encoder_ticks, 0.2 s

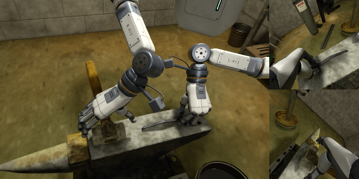R joints 86 8 -112 57 60 -74 104, 592 -91 60, 0 0 -100, 74 -67 0, 96, tips 16 -25 115, 21 119 116, 3 119 117, -12 120 114, -28 116 93. L joints 45 30 -75 111 15 -102 117, 424 85 18, 10 -16 -98, -73 -69 4, 5, tips 15 -32 124, 24 -51 126, 6 -51 124, -10 -43 56, -22 -42 51. Torso joints 480. Camera 850 93 539, -64 -29 -71, -47 88 6
3024,2134,775,2699,2732,1206,3231,96,16,-25,115,21,119,116,3,119,117,-12,120,114,-28,116,93,2556,2386,1195,3316,2216,892,3375,5,15,-32,124,24,-51,126,6,-51,124,-10,-43,56,-22,-42,51,480

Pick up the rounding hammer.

3046,2174,778,2772,2717,1202,3256,96,16,-25,115,22,120,116,3,119,117,-12,121,113,-28,116,93,2557,2385,1194,3315,2216,891,3375,0,15,-47,119,21,-43,123,6,-45,121,-11,-43,55,-22,-42,51,480
